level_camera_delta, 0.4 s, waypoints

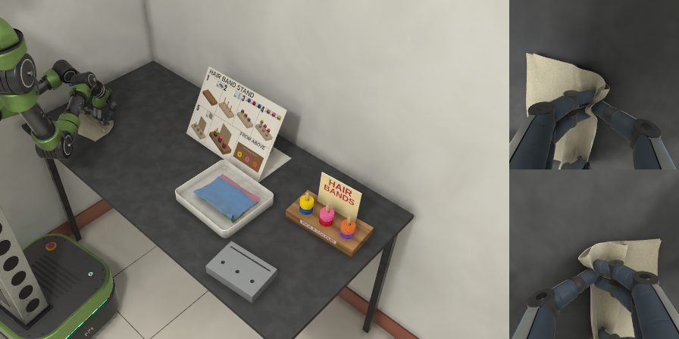R -634 1402 1784, -4 100 -5, -59 -6 -81, 0, tips 0 -5 142, 12 7 145, -12 6 144. L -729 1401 1859, -3 100 -5, 57 6 82, 0, tips 0 4 142, 12 -8 145, -12 -9 145. Base. Camera 2214, 0 69 73, 100 0 0

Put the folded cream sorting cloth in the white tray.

R498370460501500499500t500511495i500490496m500491496 L495370457501500499500t500490495i500510496m500510496 B500500500
